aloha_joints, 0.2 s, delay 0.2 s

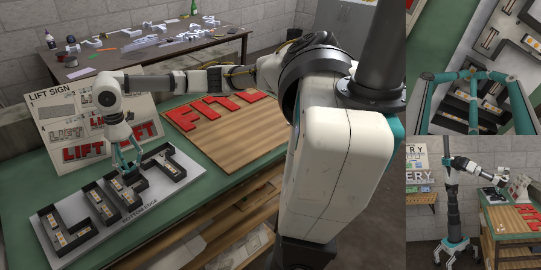R joints 52 42 -50 88 -116 100 66, 538 -216 900, -3 2 -100, -84 54 4, 4, tips 0 -13 198, 4 4 197, -5 4 197. Torso joints 433. Base. Camera 98 352 1549, 23 -76 -60, -96 -27 -3
[0.905, 0.741, -0.880, 1.530, -2.029, 1.741, 1.155, 0.02, 0.000, -0.013, 0.198, 0.004, 0.004, 0.197, -0.005, 0.004, 0.197, 0.433, 0.000, 0.000, 0.000]

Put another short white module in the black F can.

[0.909, 0.730, -0.883, 1.518, -2.034, 1.739, 1.155, 0.00, 0.000, -0.008, 0.197, -0.003, -0.001, 0.194, -0.001, 0.000, 0.195, 0.433, 0.000, 0.000, 0.000]
